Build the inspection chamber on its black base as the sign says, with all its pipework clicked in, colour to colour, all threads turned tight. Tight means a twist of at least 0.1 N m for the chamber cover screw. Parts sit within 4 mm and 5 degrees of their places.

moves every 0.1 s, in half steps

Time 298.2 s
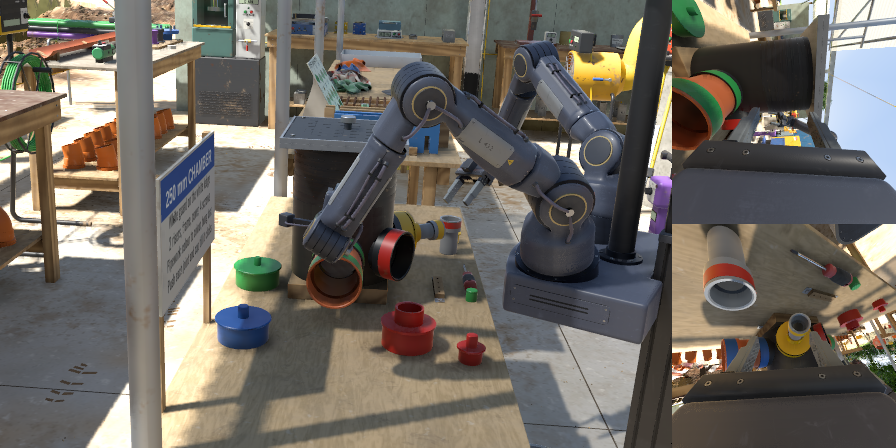C517 R590647781448571454552483416073e628547757 L506615653508501600517401499070e539546588

R518522591546482458500
R517530593546482460500e442522480
R517530597546482460500
R517528593544484462500
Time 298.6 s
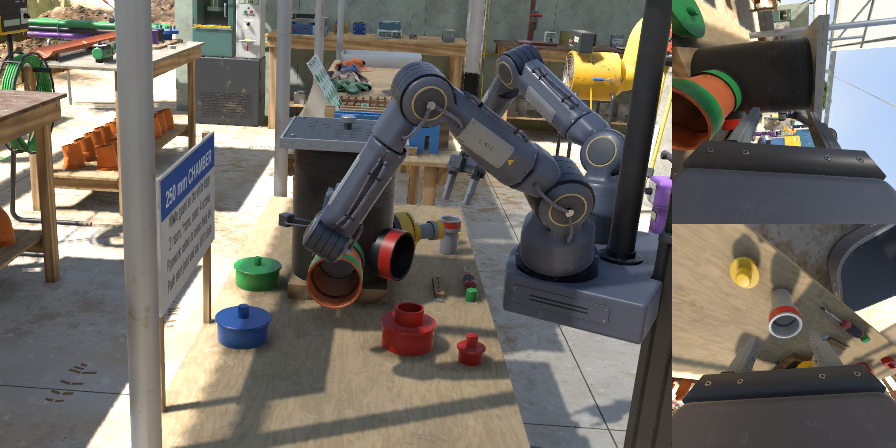C517 R593652801476594475559494419073e618550753 L506615653508501600517401499070e539546588

R516524585541486465500
R514518573535486468500
R510514558528488476500
R509512538518494484500
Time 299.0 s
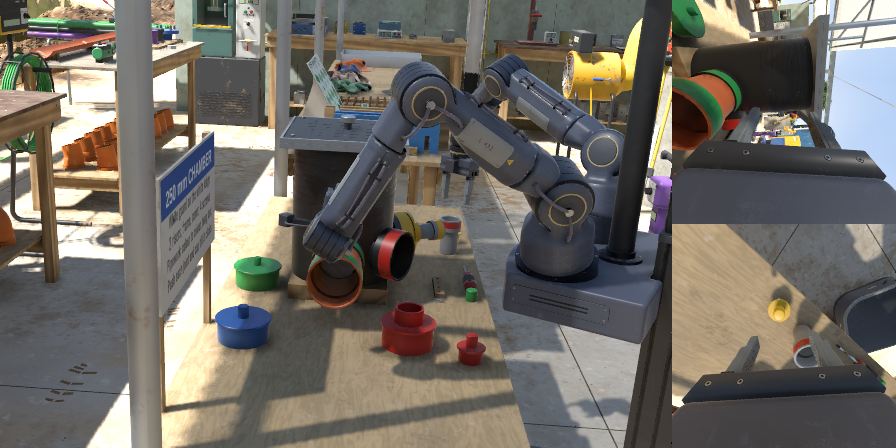C517 R595656815497600496565499424073e610556751 L506615653508501600517401499070e539546588

R507512523512496489500
R505506509507498495500
R502502502
hold
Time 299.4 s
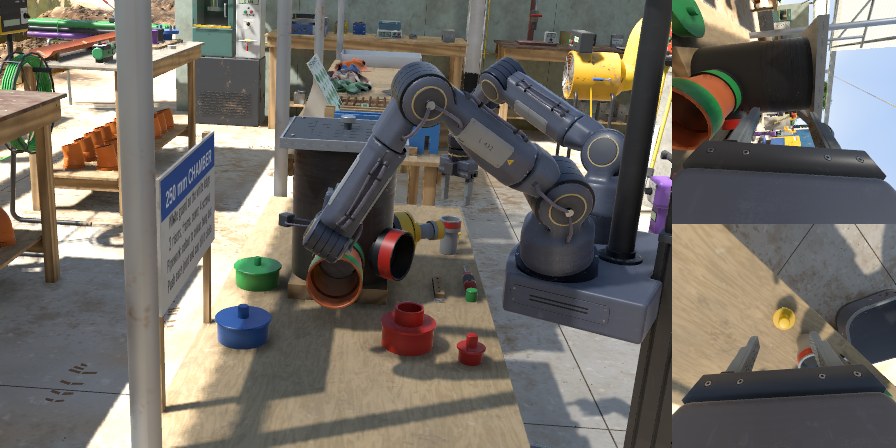C517 R596657817500600500566500425073e608558750 L506615653508501600517401499070e539546588

hold
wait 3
R502498498500494500475
R502498498500488500500
R502498498500482500500
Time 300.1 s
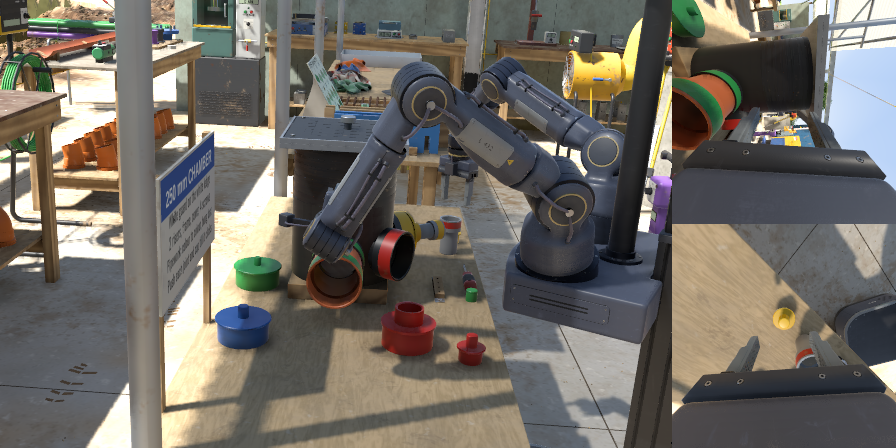C517 R596657817500600500570500429073e608558750 L506615653508501600517401499070e539546588

R502500498500478500500
R502500500500476502500
R502498500500478502500
R502498500500482500500
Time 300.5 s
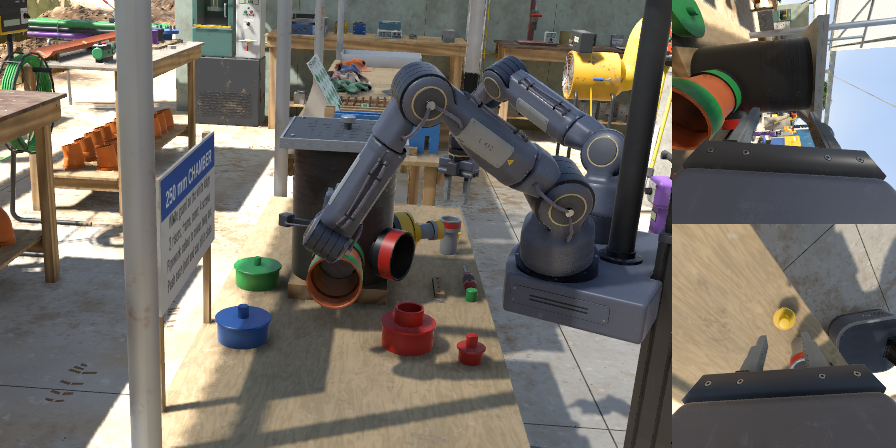C517 R596657817500600500580500441048e609557751 L506615653508501600517401499070e539546588

R502498498500486500500
R502500498
hold
hold
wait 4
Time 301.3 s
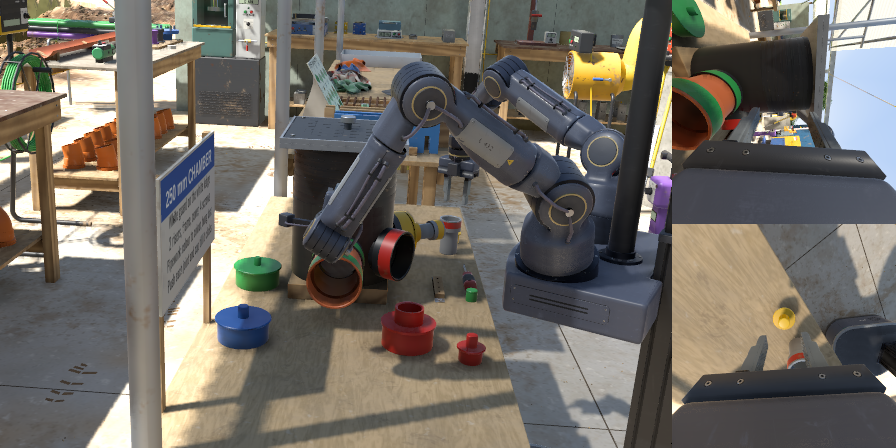C517 R596657817500600500583500444048e610557751 L506615653508501600517401499070e539546588

R502516500
R502536500
R502556500
R502566500
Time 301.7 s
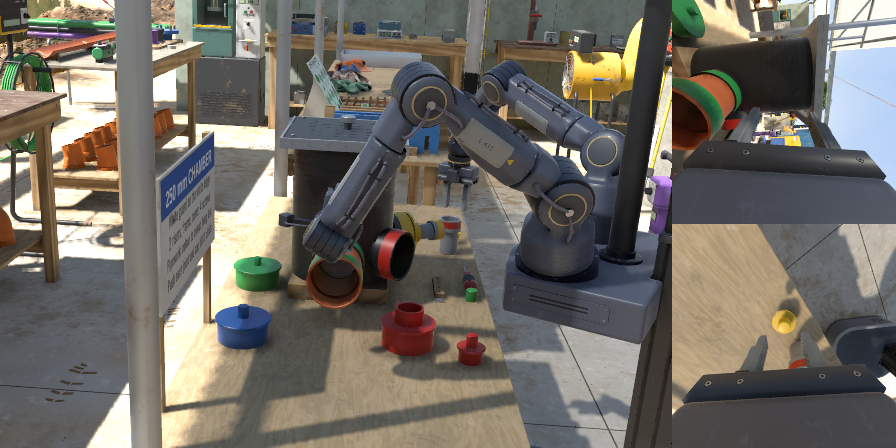C517 R596664817500600500583500444048e609561753 L506615653508501600517401499070e539546588

R504570499500500498500
R502564498e488550511
R500550500e491542507
R502536500e495530505
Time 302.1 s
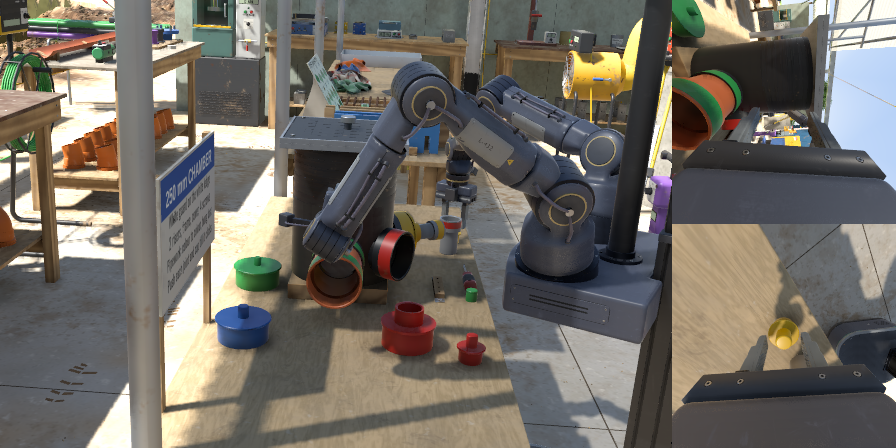C517 R596677817501600500583499444048e607571755 L506615653508501600517401499070e539546588

R502518500
R502506498
hold
hold
hold
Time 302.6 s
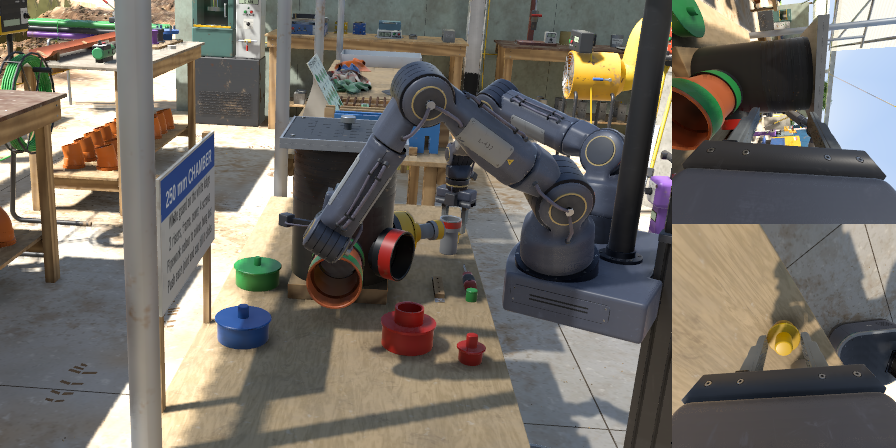C517 R596679817501600500583499444048e607572756 L506615653508501600517401499070e539546588

R502498498500500502460
R502498498500500502460
R502498500500500500460
R500498500500500500462
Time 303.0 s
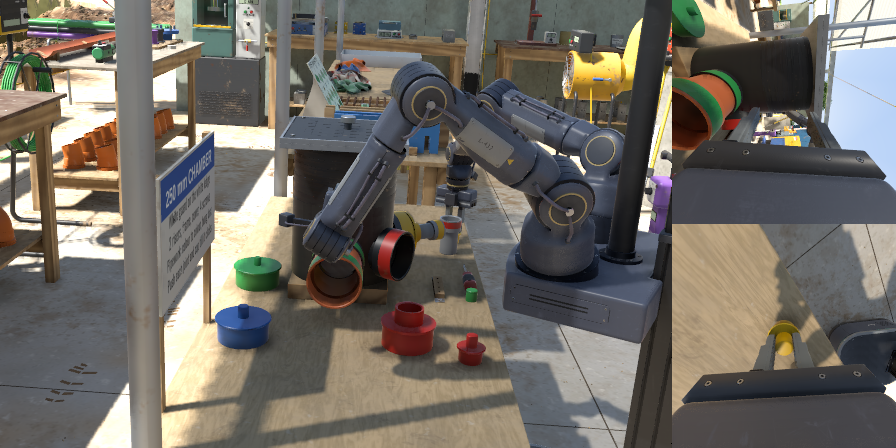C517 R596679817500600500583500444023e607572756 L506615653508501600517401499070e539546588

hold
hold
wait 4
R502482498
R500464498
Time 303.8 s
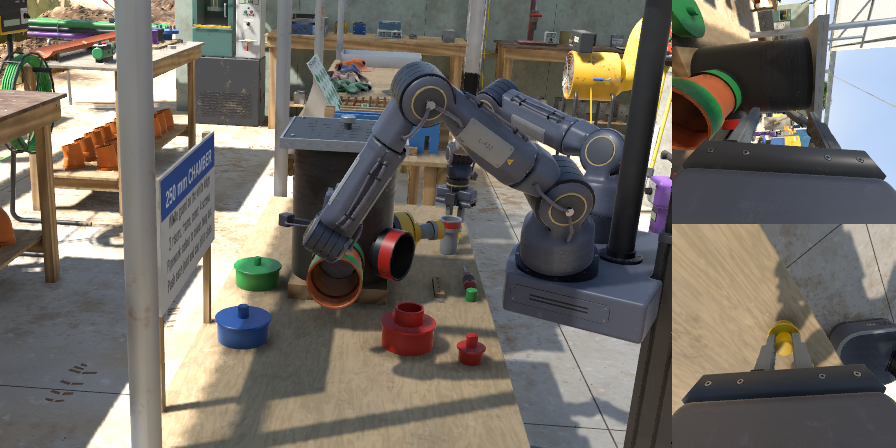C517 R596678817500600500583500444022e608571756 L506615653508501600517401499070e539546588

R496446497497498504500
R490438497493498509500
R481432493485496520500
R471426490478492529500
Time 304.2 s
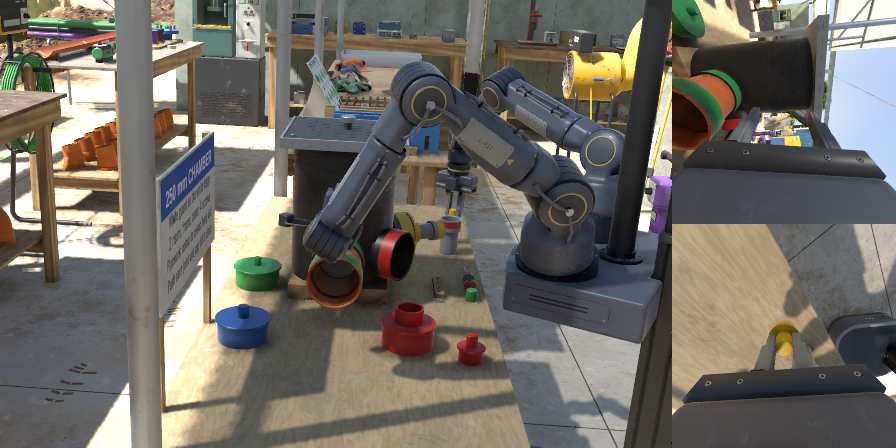C517 R594667816493600495584503445022e611563756 L506615653508501600517401499070e539546588

R463414487470490538500
R458404482467490546500
R461410472467490550500
R469424461468490554500e555490526
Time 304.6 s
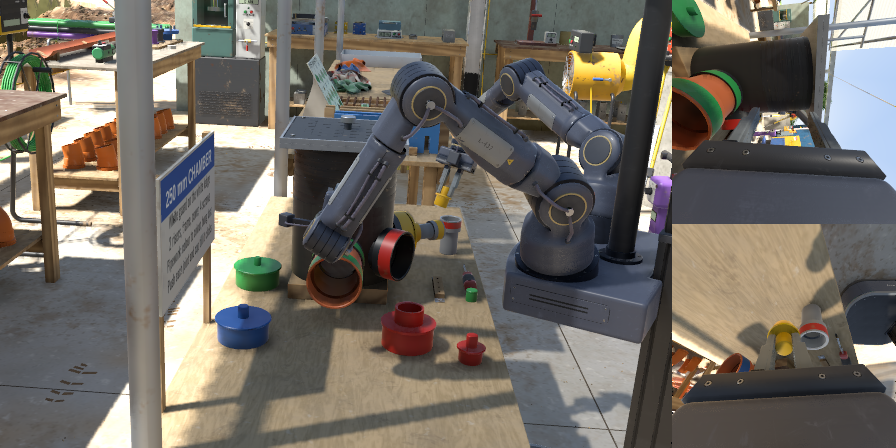C517 R586648812466590473585517449022e624558762 L506615653508501600517401499070e539546588

R479454445472494555500
R490478428474498559500
R503508409476500559500
R512528401478502559500
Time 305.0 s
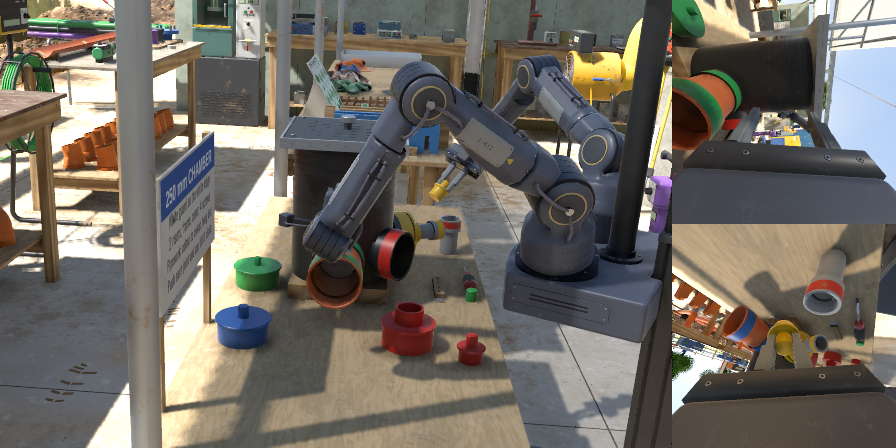C517 R583643801439568459577537447022e635555765 L506615653508501600517401499070e539546588

R517542393480506558500
R521546394482506556500
R523546396482506556500e543580538
R523540408485506550500
